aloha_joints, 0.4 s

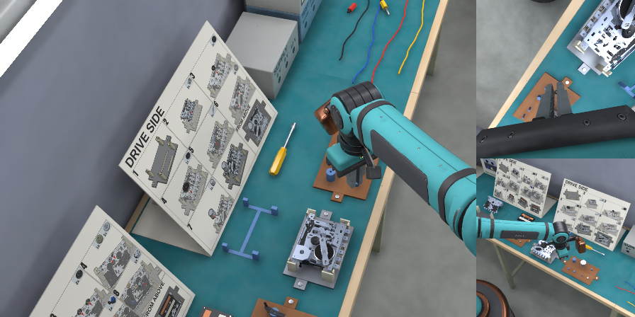R joints 28 3 106 0 70 -6, 605 -290 866, 0 -1 -100, 37 93 -1, 7. Camera 178 419 2014, 45 -42 -79, -77 -63 -10
[0.488, 0.059, 1.849, -0.005, 1.226, -0.111, 0.06]

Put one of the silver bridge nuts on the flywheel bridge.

[0.336, -0.073, 1.993, -0.001, 1.216, -0.208, 0.06]
